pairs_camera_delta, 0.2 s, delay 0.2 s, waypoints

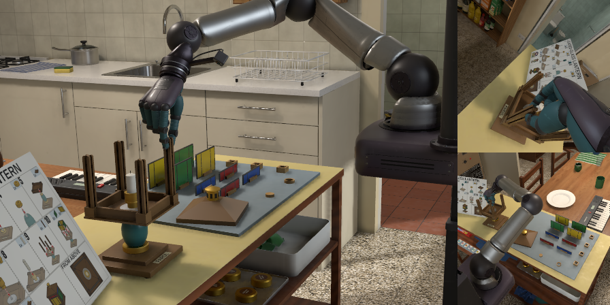R -127 -23 1456, 1 98 22, -40 21 -89, 3, tips 15 35 124, 16 60 125, 7 45 63, -10 43 56, -22 42 51. Base. Camera 1460, -3 -97 -26

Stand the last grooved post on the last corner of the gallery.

position x=+0 y=+16 z=+4 grip=-2 thumb thumb_x=+1 thumb_y=+15 thumb_z=-5 index index_x=+2 index_y=-14 index_z=-5 middle middle_x=+0 middle_y=+0 middle_z=+0 ring ring_x=+0 ring_y=+0 ring_z=+0 little little_x=+0 little_y=+0 little_z=+0 | base forward=+0 left=+0 turn_left=+0.0
